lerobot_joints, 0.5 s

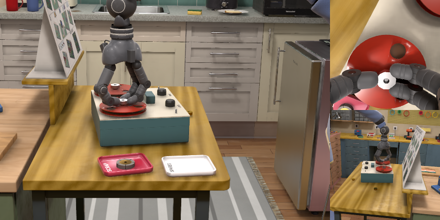R joints 129 7 -124 101 -56 33 -48, 725 82 100, 0 0 -100, -64 -77 0, 14, tips 0 -20 158, 15 16 159, -15 17 160. Torso joints 548. Base. Camera 355 1443 512, 18 -94 -29, -98 -19 2
{"j1.pos": 128.7, "j2.pos": 7.2, "j3.pos": -123.7, "j4.pos": 100.8, "j5.pos": -55.6, "j6.pos": 32.8, "j7.pos": -48.1, "grip.pos": 9, "thumb_x.pos": 0.0, "thumb_y.pos": -20.4, "thumb_z.pos": 157.7, "index_x.pos": 15.2, "index_y.pos": 16.0, "index_z.pos": 159.5, "middle_x.pos": -15.2, "middle_y.pos": 16.9, "middle_z.pos": 159.6, "t1.pos": 547.9, "forward.pos": 0.0, "left.pos": 0.0, "turn_left.pos": 0.0}

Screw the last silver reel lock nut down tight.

{"j1.pos": 123.7, "j2.pos": 9.8, "j3.pos": -116.5, "j4.pos": 99.6, "j5.pos": -64.9, "j6.pos": 29.4, "j7.pos": 6.7, "grip.pos": 0, "thumb_x.pos": 0.0, "thumb_y.pos": -14.8, "thumb_z.pos": 154.6, "index_x.pos": 15.2, "index_y.pos": 10.1, "index_z.pos": 156.7, "middle_x.pos": -15.2, "middle_y.pos": 11.0, "middle_z.pos": 156.8, "t1.pos": 548.3, "forward.pos": 0.0, "left.pos": 0.1, "turn_left.pos": 0.0}
